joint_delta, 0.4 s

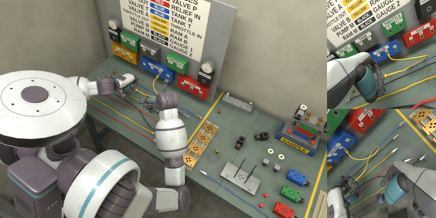R joints 45 15 -28 119 49 -101 120, 577 77 969, -14 90 -41, 39 -33 -86, 16, tips 22 33 153, 23 83 155, 9 54 93. L joints 45 54 -44 123 10 -65 67, 676 231 898, 30 -6 -95, -95 -10 -30, 1, tips 24 -44 132, 27 -76 135, 9 -56 78. Torso joints 498. Base. Camera -71 -464 2067, 50 32 -80, 56 -83 2

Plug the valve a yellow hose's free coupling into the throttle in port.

R500500500500500500500500t500500500i500500500m500500500 L448565503547470646478499t501493497i501509496m500500500 B500500500
